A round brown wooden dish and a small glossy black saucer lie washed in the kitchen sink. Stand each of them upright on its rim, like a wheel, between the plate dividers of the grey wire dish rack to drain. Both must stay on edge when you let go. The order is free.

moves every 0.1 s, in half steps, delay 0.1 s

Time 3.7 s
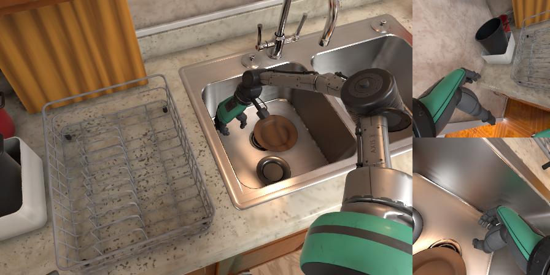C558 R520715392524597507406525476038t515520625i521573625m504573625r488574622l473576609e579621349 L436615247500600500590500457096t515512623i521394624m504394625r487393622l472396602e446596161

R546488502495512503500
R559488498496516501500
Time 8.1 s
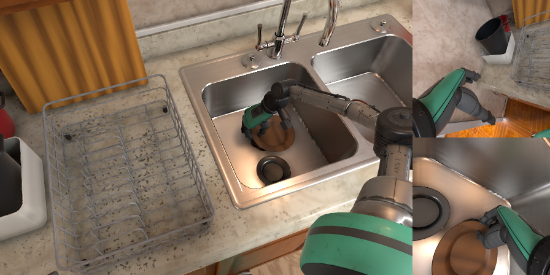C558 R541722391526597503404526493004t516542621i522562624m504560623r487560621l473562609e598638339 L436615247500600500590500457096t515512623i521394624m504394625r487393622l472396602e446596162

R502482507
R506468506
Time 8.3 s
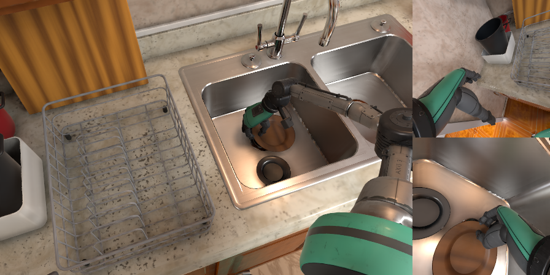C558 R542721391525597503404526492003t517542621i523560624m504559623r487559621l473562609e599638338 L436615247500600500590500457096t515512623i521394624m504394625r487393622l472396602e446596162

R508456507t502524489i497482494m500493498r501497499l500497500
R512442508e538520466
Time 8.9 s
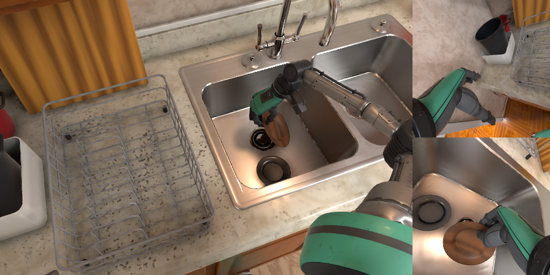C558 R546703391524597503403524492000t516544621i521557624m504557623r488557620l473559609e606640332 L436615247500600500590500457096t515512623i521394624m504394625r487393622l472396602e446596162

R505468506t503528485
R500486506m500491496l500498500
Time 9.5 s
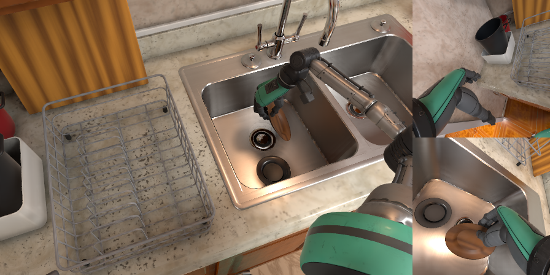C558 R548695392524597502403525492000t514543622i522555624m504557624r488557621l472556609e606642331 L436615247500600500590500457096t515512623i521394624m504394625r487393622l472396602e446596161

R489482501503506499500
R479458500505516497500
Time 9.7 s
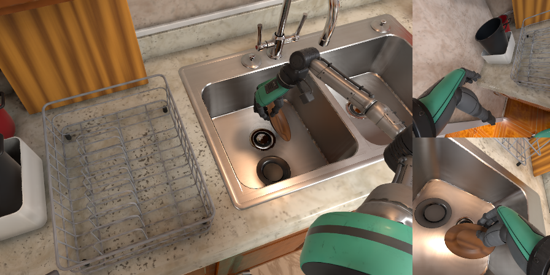C558 R548694391524597502403525492000t515543622i524555624m504557624r488557621l472555608e606641331 L436615247500600500590500457096t515512623i521394624m504394625r487393622l472396602e446596161

R462436494507522498500
R445420489506524500500
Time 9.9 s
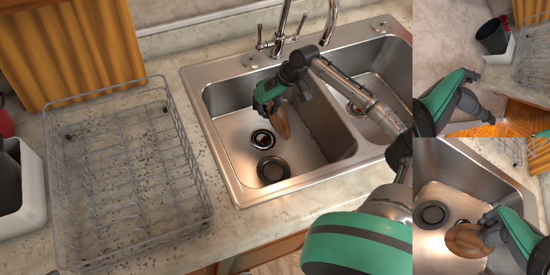C558 R546690391525597503403525498000t515543622i524555624m504557624r488557621l472555608e607641331 L436615247500600500590500457096t515512623i521394624m504394625r487393622l472396602e446596161

R435416486506524502500i496481490l501500500
R433416485505524504500
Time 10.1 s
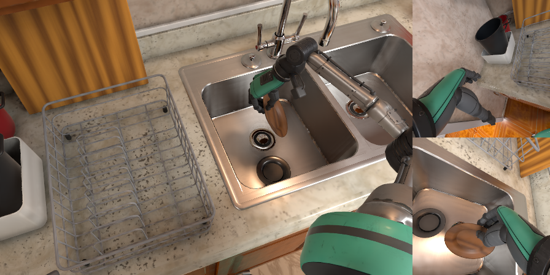C558 R541681389525597503403525507000t515543622i524555624m504556624r488557621l472555608e607640331 L436615247500600500590500457096t515512623i521394624m504394625r487393622l472396602e446596161

R431418487505524506500
R431418487504524508500t508528485i500481491r500498499e486480517
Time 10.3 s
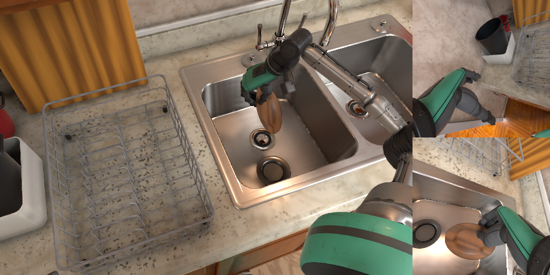C558 R534672387524597503404523517000t514543622i520555624m504556624r488556621l473556608e605639333 L436615247500600500590500457096t515512623i521394624m504394625r487393622l472396602e446596161

R430420484504522508500e483472520
R431420480504520508500
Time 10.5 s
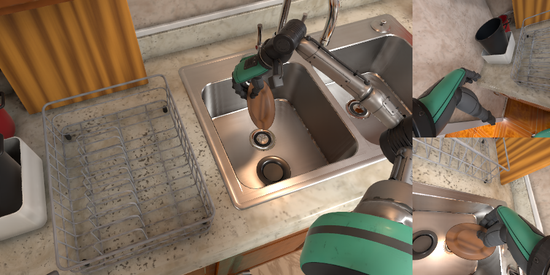C558 R527662386522598503406520526000t514543622i519555624m504556623r488556620l473555608e603636336 L436616247500600500590500457096t515512623i521394624m504394625r487393622l472396602e446596161

R429420480503522509500
R429420480503522511500
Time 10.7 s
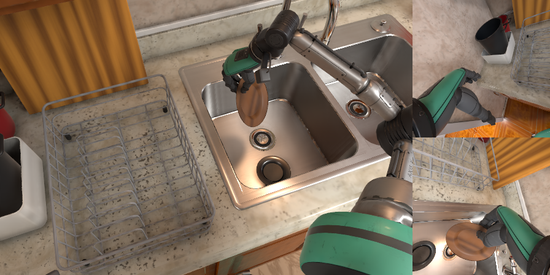C558 R519654383519598503407517533000t514542622i519556624m504555623r488555620l473555608e600633339 L436616247500600500590500457096t515512623i521394624m504394625r487393622l472396602e446596162

R429422478505522512500
R431424474505522512500
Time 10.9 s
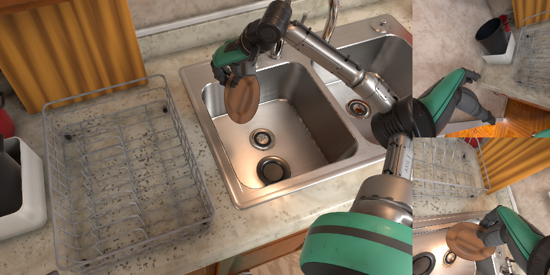C558 R512645380516599503410513541000t514542622i519556624m504555623r488555620l473555608e596629341 L436615247500600500590500457096t515512623i521394624m504394625r487393622l472396602e446596162

R429426472505524512500
R425428470506524514500
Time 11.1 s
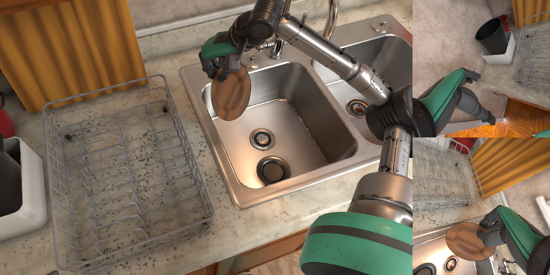C558 R505636377511599504413508548000t514542622i519556624m504555623r488555620l473555608e592625344 L436615247500600500590500457096t515512623i521394624m504394625r487393622l472396602e446596162

R422432467507524517500
R419438464507526517500
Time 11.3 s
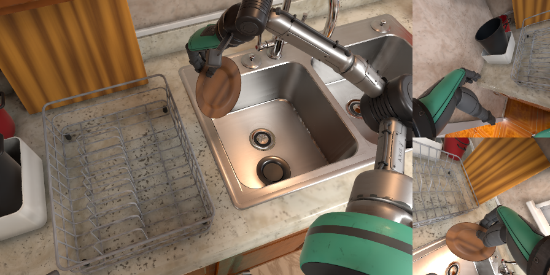C558 R497628374507600505417503556000t515542622i519556624m504555623r488555620l473555608e588620346 L436615247500600500590500457096t515512623i521394624m504394625r487393622l472396602e446596162

R416450461507528517500
R409462461507528517500
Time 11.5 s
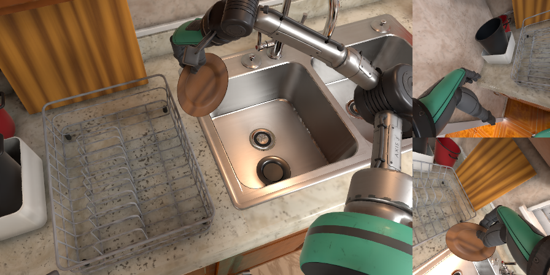C558 R488621370501600508423496564000t515542622i519556624m504555623r488555620l473555608e583614347 L436615247500600500590500457096t515512623i521394624m504394625r487393622l472396602e446596162

R403476461507528519500e427444504
R399490460507528519500
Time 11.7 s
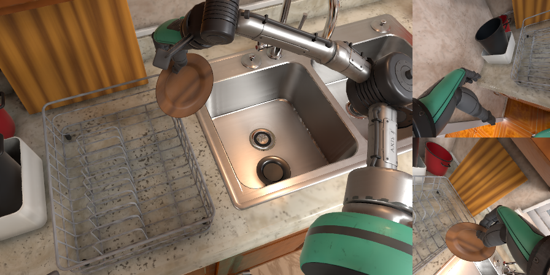C558 R479617365496599511431489571000t515542622i518556624m504555623r488555620l473555608e576608348 L436615247500600500590500457096t515512623i521394624m504394625r487393622l472396602e446596162

R397506459507528517500
R397512459509528518500
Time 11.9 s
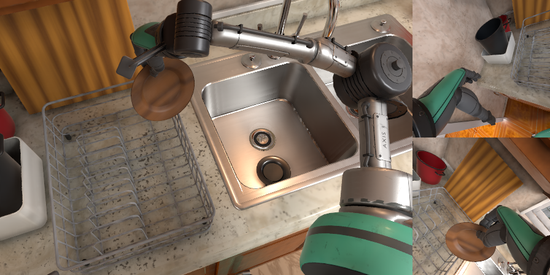C558 R468615361490599514439483578000t515542622i518556624m504555623r488555620l473555608e568603349 L436615247500600500590500457096t515512623i521394624m504394625r487393622l472396602e446596162

R399522460509528518500
R403526463509526518500
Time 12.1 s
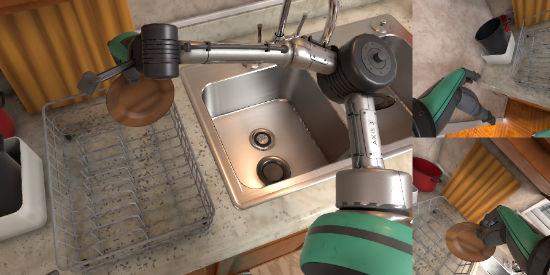C558 R457616356486597518449477583000t515542622i518556624m504555623r488555620l473555608e559598347 L436615247500600500590500457096t515512623i521394624m504394625r487393622l472396602e446596162

R412526468507524517500
R425524472506520514500e412480468
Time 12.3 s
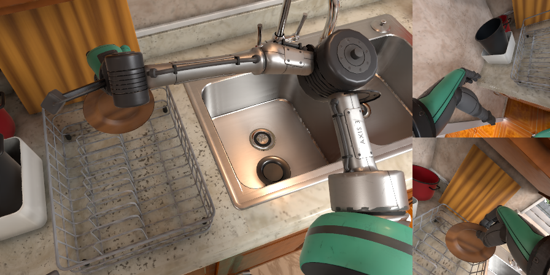C558 R447618352482596523458472586000t515542622i518556624m504555623r488555620l473555608e549595345 L436615247500600500590500457096t515512623i521394624m504394625r487393622l472396602e446596162

R445520481505514510500
R462516488502510507500
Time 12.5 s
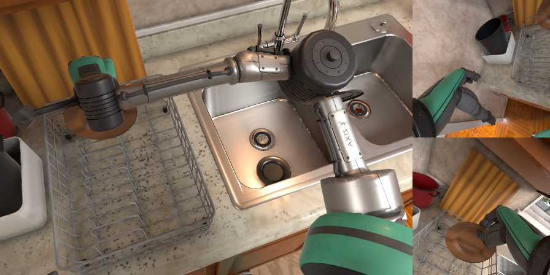C558 R439620349479594527467468589000t515542622i518556624m504555623r488555620l473555608e540593342 L436615247500600500590500457096t515512623i521394624m504394625r487393622l472396602e446596162

R478510495501506504500
Rt506529485i501480491m501494497
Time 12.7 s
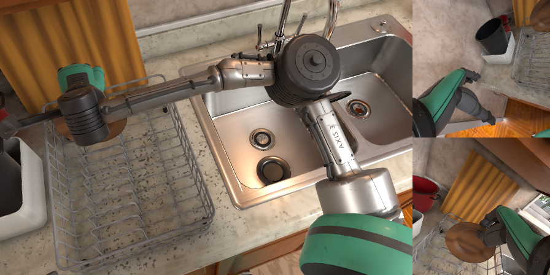C558 R434622347478593528471466589000t515542622i518556624m504555623r488555620l473555608e535593341 L436616247500600500590500457096t515512623i521394624m504394625r487393622l472396602e446596162

hold
hold
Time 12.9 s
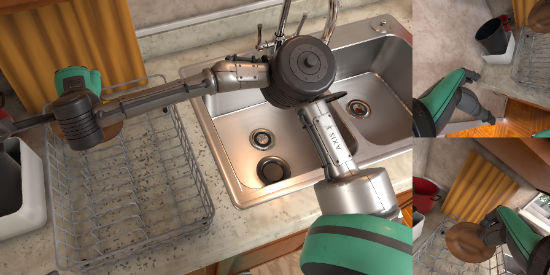C558 R433622347477593529472465590000t515543622i519556624m504555623r488555620l473555608e534593340 L436616247500600500590500457096t515512623i521394624m504394625r487393622l472396602e446596162

hold
R499502504
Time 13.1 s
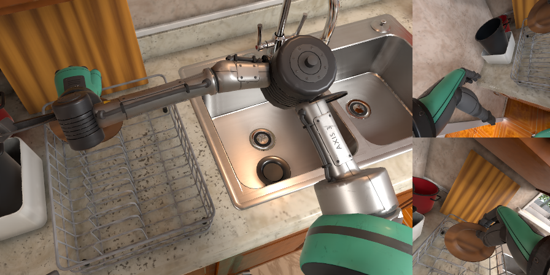C558 R433622347477593529472465590000t516543623i522556625m505556624r488555620l473555608e534593340 L436615247500600500590500457096t515512623i521394624m504394625r487393622l472396602e446596162

R499500504
hold
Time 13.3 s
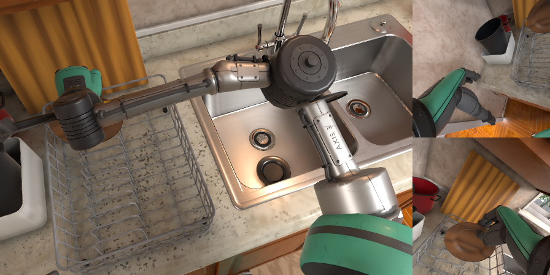C558 R433622347477593529472465590000t516543623i522556625m505556624r488555620l473555608e534593340 L436615247500600500590500457096t515512623i521394624m504394625r487393622l472396602e446596162

hold
hold
R494518498506496502500
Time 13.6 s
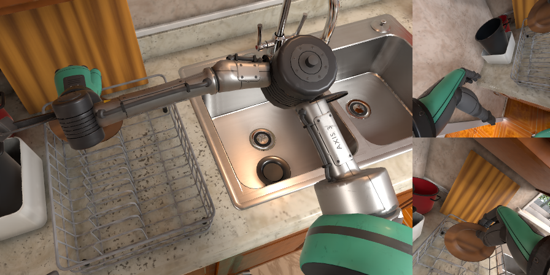C558 R434622347477593529472465590000t516543623i522556625m505556624r488555620l473555608e534593340 L436615247500600500590500457096t515512623i521394624m504394625r487393622l472396602e446596162

R489532495511490505500
R490538497
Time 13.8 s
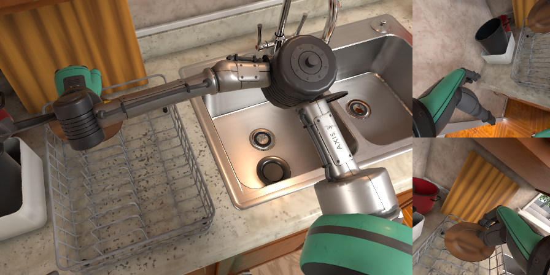C558 R433623346476592530471464589000t516543623i522556625m505556624r488555620l473555608e534593340 L436615247500600500590500457096t515512623i521394624m504394625r487393622l472396602e446596162

R496538499
R501542498
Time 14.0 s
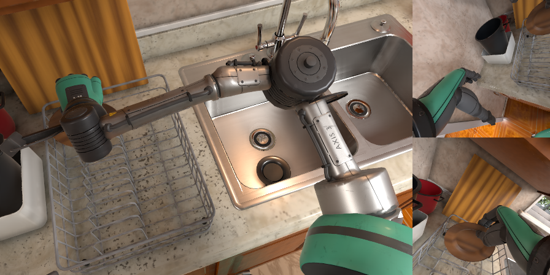C558 R432626346473591533469460586000t516543623i522556625m505556624r488555620l473555608e534594341 L436615247500600500590500457096t515512623i521394624m504394625r487393622l472396602e446596162

R502546494500500500500
R502550492t505528485i497479490m500493497
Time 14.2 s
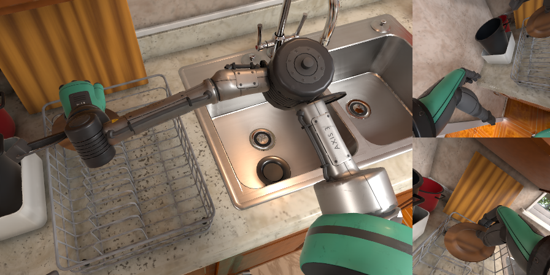C558 R432630345473591533469460586000t516543623i522556625m505556624r488555620l473555608e534595341 L436615247500600500590500457096t515512623i521394624m504394625r487393622l472396602e446596162

R502552494
R501550498
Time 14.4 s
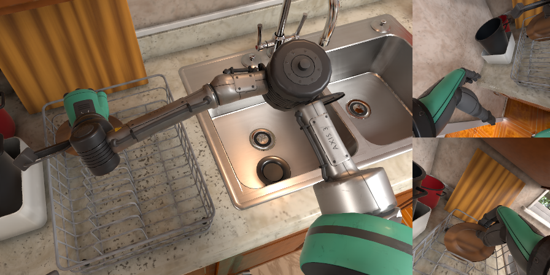C558 R433635344473591533469460586000t516543623i522555625m505556624r488555620l473555608e534597341 L436615247500600500590500457096t515512623i521394624m504394625r487393622l472396602e446596162

R500546500
R500538500
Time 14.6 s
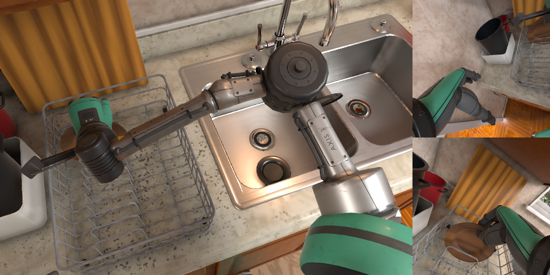C558 R433640344473591533469460586000t516543623i522555625m505556624r488555620l473555608e533598342 L436615247500600500590500457096t515512623i521394624m504394625r487393622l472396602e446596162

R498530499
hold
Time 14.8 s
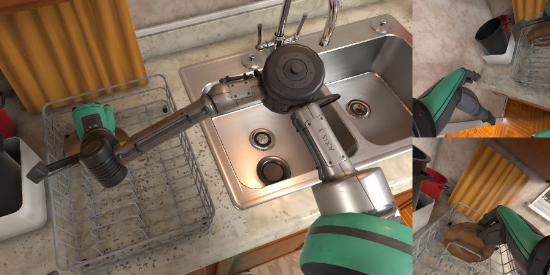C558 R433644343473591533469460586000t516543623i522555625m505556624r488555620l473555608e532599342 L436615247500600500590500457096t515512623i521394624m504394625r487393622l472396602e446596162

R499508502
hold
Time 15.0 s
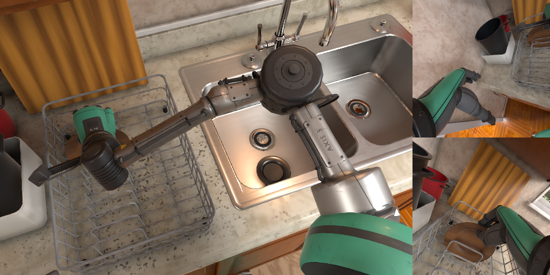C558 R433645343473591533469460586000t516543623i522556625m505556624r488555620l473555608e532599342 L436615247500600500590500457096t515512623i521394624m504394625r487393622l472396602e446596162

hold
Rt504521489i498484492m500494497
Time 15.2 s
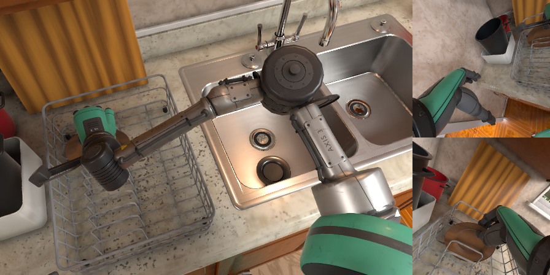C558 R433645343473590533469459586000t516543623i522556625m505556624r488555620l473555608e532599342 L436615247500600500590500457096t515512623i521394624m504394625r487393622l472396602e446596162

Rt501508497i499494498m500498499
Rt500499500i500501500m500501500r500501500
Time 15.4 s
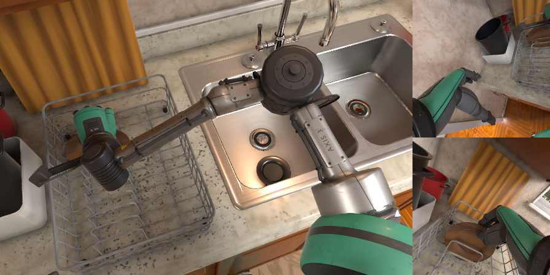C558 R433645343473590533469459586000t516543623i521556625m505556624r488555620l473555608e532599342 L436615247500600500590500457096t515512623i521394624m504394625r487393622l472396602e446596162

Rt500499500r500502500l500502500
Rt500498500i500501500m500502500r500503500l500503500
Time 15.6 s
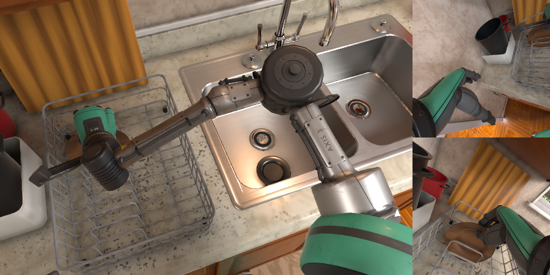C558 R433645343473591533469460586001t516541623i522557625m505557624r488556620l473555608e532599342 L436615247500600500590500457096t515512623i521394624m504394625r487393622l472396602e446596162

Rt500498500i500502500m500502500r500503500l500504500
Rt500493500i500505499m500506500r500506501l500507500
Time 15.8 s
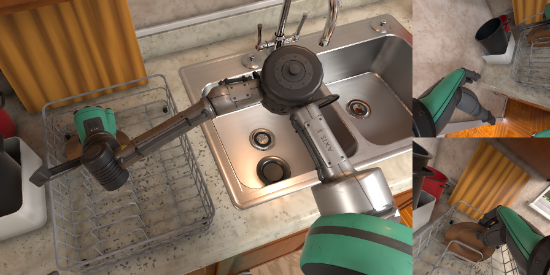C558 R433646343473591533469460586003t516540623i522558625m505558624r488558620l473558608e532600342 L436616247500600500590500457096t515512623i521394624m504394625r487393622l472396602e446596162

Rt500492501i500506500m500506501l499507501
Rt500493501i500504500
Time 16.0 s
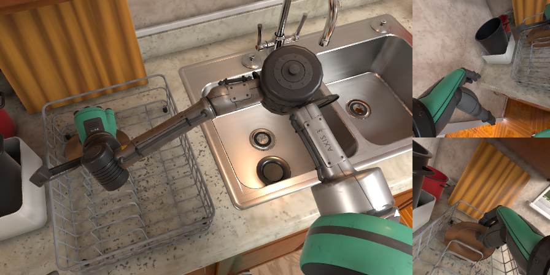C558 R433646343473591533469460586010t516537623i522561625m505561624r488561620l473562608e532600342 L436616247500600500590500457096t515512623i521394624m504394625r487393622l472396602e446596162

Rt500496501m499500501
R497502503t500495500i499503500m499502500r499504501l500504500
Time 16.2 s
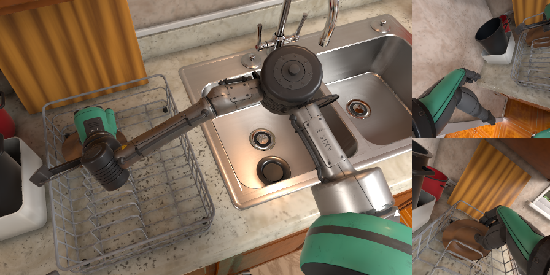C558 R433646343473591533469460586017t515532624i522564625m504564625r488563621l472565609e532600342 L436615247500600500590500457096t515512623i521394624m504394625r487393622l472396602e446596162

R496496505t500495500m500502500
R496484505m500503500
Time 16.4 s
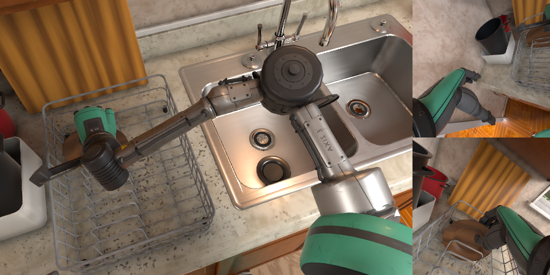C558 R433646343473591533469460586020t515530624i521565625m504564625r488565621l472567609e532600342 L436615247500600500590500457096t515512623i521394624m504394625r487393622l472396602e446596162

R498468506t500495500i500503500m500504500r500504500l500504500
R501454509498500499500i500503500m500504500r500504500l500504500
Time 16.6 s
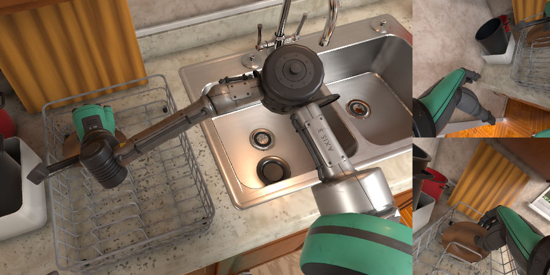C558 R433643343473591533469460586024t515527624i521567625m504566625r487566622l472569609e532599342 L436615247500600500590500457096t515512623i521394624m504394625r487393622l472396602e446596162

R519446514492500498500t500494500i500505500m500505500r500506500l500506500
R542446521485498495500t500497500i500503500r500503500l500503500
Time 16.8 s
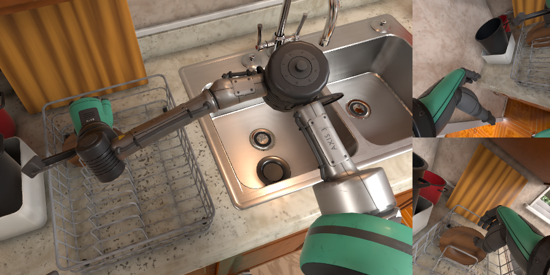C558 R434638344474591532469461587030t515525624i521569625m504569625r487570622l472572609e533597342 L436615247500600500590500457096t515512623i521394624m504394625r487393622l472396602e446596162

R568466530482498492500t500496500i500503500m500503500r500503500l500503500
R589486536482500490500i500502500l500502500
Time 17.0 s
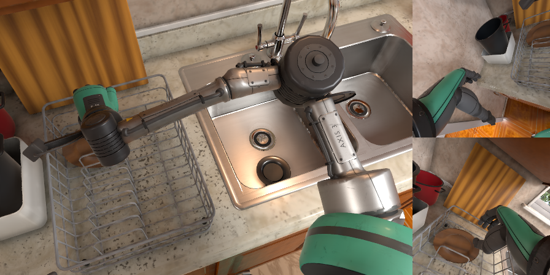C558 R439632346475593526468467589035t515522624i521571625m504572625r487572622l472574609e539596343 L436616247500600500590500457096t515512623i521394624m504394625r487393622l472396602e446596162

R597506539482500490500
R597516537484500491500
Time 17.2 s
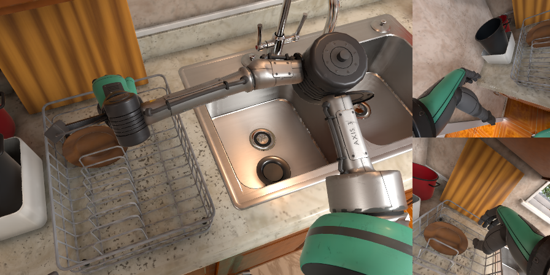C558 R450631349478595521467473590037t515521624i521573625m504573625r487573622l472575609e548597346 L436615247500600500590500457096t515512623i521394624m504394625r487393622l472396602e446596162

R597526537486502491500
R596532534486502491500
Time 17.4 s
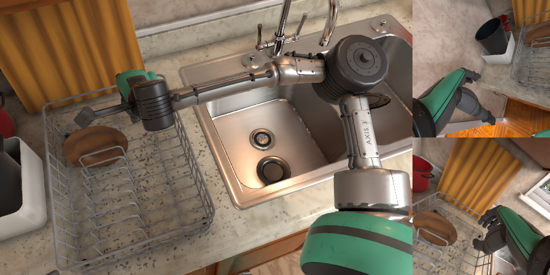C558 R460633353481597515466479592038t515520624i521573625m504573625r487573622l472576609e558600348 L436616247500600500590500457096t515512623i521394624m504394625r487393622l472396602e446596162

R594538534486502491500
R592542533488502492500
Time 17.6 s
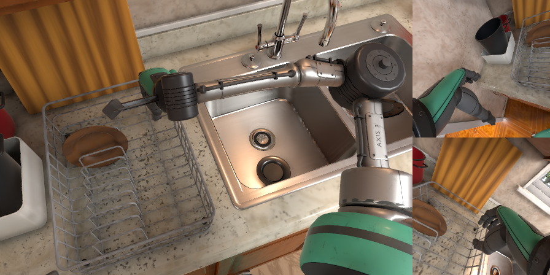C558 R471636356484598511466484593038t515520624i521573625m504573625r487573622l472576609e568606349 L436615247500600500590500457096t515512623i521394624m504394625r487393622l472396602e446596162

R590548533488502492500
R589554530488502490500
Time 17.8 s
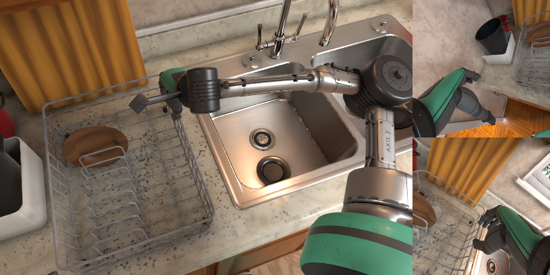C558 R481641359486599507467489594038t515520624i521573625m504573625r487573622l472576609e578612349 L436615247500600500590500457096t515512623i521394624m504394625r487393622l472396602e446596162

R584558526488502490500
R580564525488502492500
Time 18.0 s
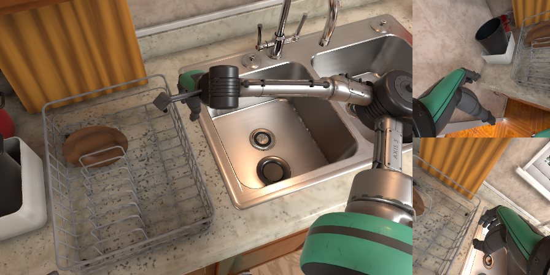C558 R491646362489599503467494594038t515520624i521573625m504573625r487573622l472576609e586620347 L436615247500600500590500457096t515512623i521394624m504394625r487393622l472396602e446596162

R579570523488502492500e564554463
R577572522488502492500e564548457
